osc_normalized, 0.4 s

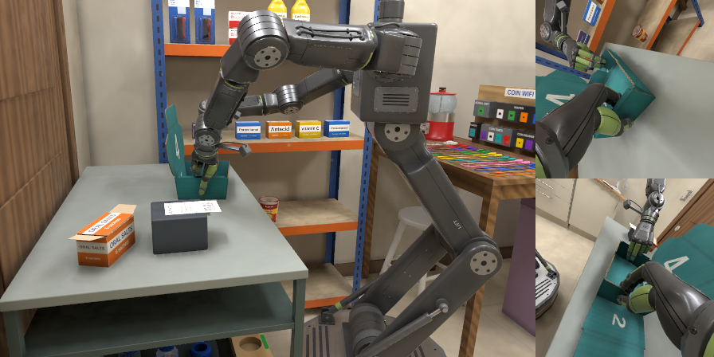R 532 -115 53, -14 24 -96, -9 96 26, 0, tips 16 40 124, 23 54 126, 6 54 125, -10 42 56, -22 41 51. L 518 101 29, 29 -2 -96, -3 100 -3, 5, tips 16 -37 124, 23 -58 125, 6 -56 124, -10 -43 55, -22 -42 51. Base. Camera 232 1232 372, 9 -96 -26, -100 -9 2

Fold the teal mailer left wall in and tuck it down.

[-0.116, -0.160, -0.003, 0.003, -0.004, -0.081, 1.00, 0.000, 0.000, 0.000, 0.000, 0.000, 0.000, 0.000, 0.000, 0.000, 0.000, 0.000, 0.000, 0.000, 0.000, 0.000, -0.043, -0.156, 0.003, 0.002, -0.003, -0.093, 0.99, 0.000, 0.000, 0.000, -0.002, 0.007, -0.006, 0.000, 0.000, 0.000, 0.000, 0.000, 0.000, 0.000, 0.000, 0.000, 0.075, -0.020, 0.087]
